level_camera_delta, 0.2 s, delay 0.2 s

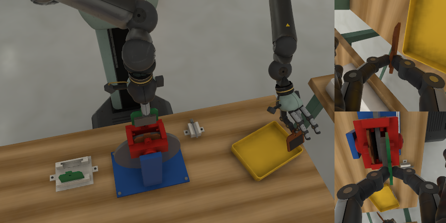R -59 701 502, -1 100 7, -23 -7 97, 0, tips 0 -8 144, 23 79 145, 0 7 146, -23 79 145. L 483 919 568, 35 74 -58, -38 67 64, 0, tips 0 10 144, 23 -77 145, 0 -6 146, -23 -80 144. Base. Camera 1078, 1 82 57, 100 -1 0

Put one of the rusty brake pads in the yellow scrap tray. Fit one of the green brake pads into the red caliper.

R499499499500500500500t500525485i500500500m500463473r500500500 L505544499498500500500t500475486i500500500m500538470r500503501 B500500500
